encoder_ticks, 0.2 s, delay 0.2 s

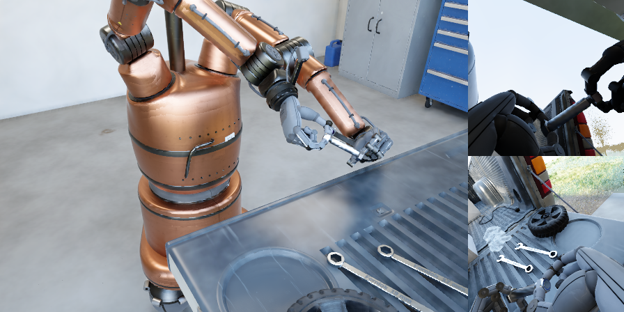R joints -1 47 18 98 51 -44 28, 668 -51 977, 75 53 -39, 43 -84 -32, 6, tips 15 25 90, 15 50 91, 5 37 53, -8 35 47. L joints -6 93 -34 35 -32 -79 78, 718 -24 953, 30 -95 -10, -52 -8 -85, 7, tips 14 -25 91, 15 -52 91, 5 -38 52, -8 -36 47. Torso joints 69. Camera 1070 -562 1326, -69 50 -52, 59 81 -1
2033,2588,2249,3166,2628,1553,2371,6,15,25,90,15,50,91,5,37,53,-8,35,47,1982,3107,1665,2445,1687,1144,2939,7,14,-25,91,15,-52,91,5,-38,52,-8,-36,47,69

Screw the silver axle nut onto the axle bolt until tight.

2146,2617,2440,2998,3249,1573,2139,0,16,32,87,16,42,88,5,38,52,-9,36,47,1980,3105,1665,2449,1687,1143,2938,0,16,-34,87,16,-44,87,5,-38,52,-8,-36,47,69
